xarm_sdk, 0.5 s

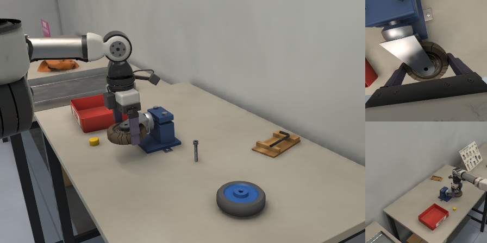R 586 230 70, 1 -1 -100, -16 -99 1, 100. Base. Camera 139 -566 473, 57 72 -39, 77 -63 -4
arm.set_servo_cartesian([586.0, 229.9, 70.0, 179.7, -0.5, -9.4])
arm.set_gripper_position(770)
base.move(0.0, 0.0, 0.0)

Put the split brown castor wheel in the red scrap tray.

arm.set_servo_cartesian([507.2, 244.6, 77.7, 179.7, -0.5, -9.4])
arm.set_gripper_position(693)
base.move(0.1, 0.0, 0.0)
